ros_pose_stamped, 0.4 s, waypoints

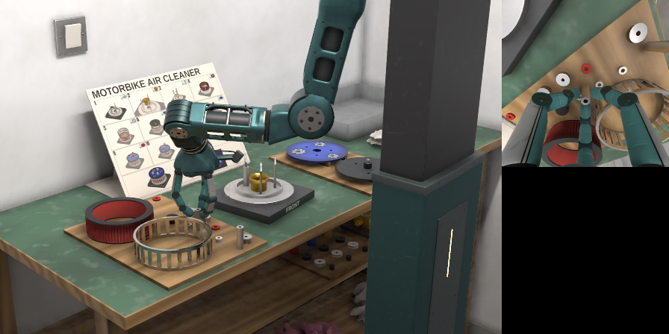R 367 130 859, 0 0 -100, -36 93 0, 20, tips 0 -18 152, 16 10 152, -16 9 153. Base. Camera -730 1197 1541, 62 -70 -36, -75 -66 0
pose: {position: {x: 0.3671, y: 0.1300, z: 0.8585}, orientation: {x: -0.186, y: 0.983, z: 0.001, w: 0.000}}
gripper: {position: 0.0202}
thumb: {thumb_x: 0.0000, thumb_y: -0.0181, thumb_z: 0.1523}
index: {index_x: 0.0165, index_y: 0.0095, index_z: 0.1524}
middle: {middle_x: -0.0156, middle_y: 0.0090, middle_z: 0.1528}
base: {forward: 0.0000, left: 0.0000, turn_left: 0.000}

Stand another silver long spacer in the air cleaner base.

pose: {position: {x: 0.3670, y: 0.1299, z: 0.8586}, orientation: {x: -0.185, y: 0.983, z: 0.001, w: 0.000}}
gripper: {position: 0.0000}
thumb: {thumb_x: 0.0000, thumb_y: -0.0102, thumb_z: 0.1523}
index: {index_x: 0.0105, index_y: 0.0054, index_z: 0.1525}
middle: {middle_x: -0.0080, middle_y: 0.0045, middle_z: 0.1520}
